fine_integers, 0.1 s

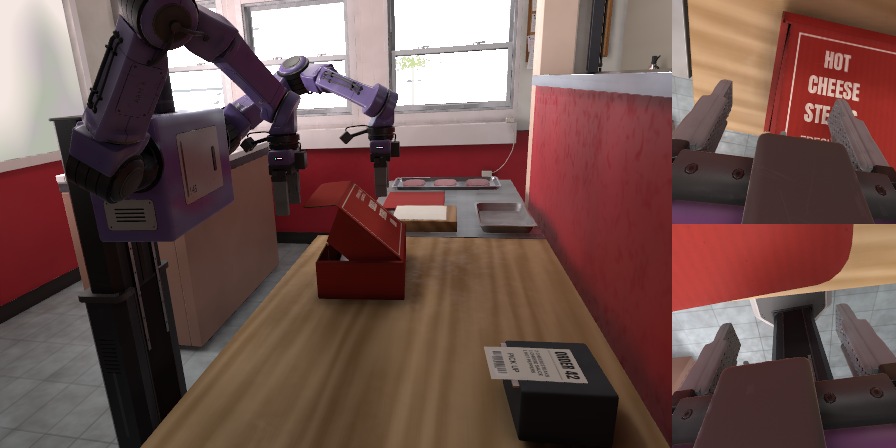R 323 -4 1017, -1 -1 -100, 1 -100 1, 94. L 516 193 1006, 0 0 -100, 1 -100 0, 94. Base. Camera 603 -975 1264, -17 94 -29, 99 16 -6
32263,-426,101723,31336,167,-96,9400,51642,19282,100643,31378,208,-18,9399,0,0,0

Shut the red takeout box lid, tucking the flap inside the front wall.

32428,4192,101716,31443,169,-84,9400,51659,19269,100624,31382,199,6,9399,-2,0,-1
